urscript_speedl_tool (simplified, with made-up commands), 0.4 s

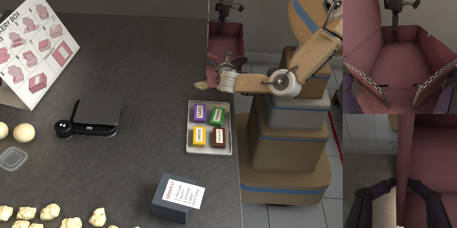R 242 1084 1584, -9 99 -5, -7 -6 -100, 6, tips 0 -12 142, 0 11 142. L 247 1080 1379, 7 22 97, 100 0 -7, 126, tips 0 90 136, 0 -89 136. Base. Camera 1114, 1 72 69, 100 -2 0

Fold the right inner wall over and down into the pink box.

right: speedl(in_tool([0.000, -0.010, 0.001, -0.02, 0.00, 0.00]), a=5)
right: rq_move(255)
right: set_thumb([0.000, 0.006, -0.003])
right: set_index([0.000, -0.007, -0.003])
left: speedl(in_tool([0.000, 0.000, 0.000, 0.00, 0.00, 0.00]), a=5)
left: rq_move(0)
left: set_thumb([0.000, 0.000, 0.000])
left: set_index([0.000, 0.000, 0.000])
set_base([0.000, 0.000, 0.000])
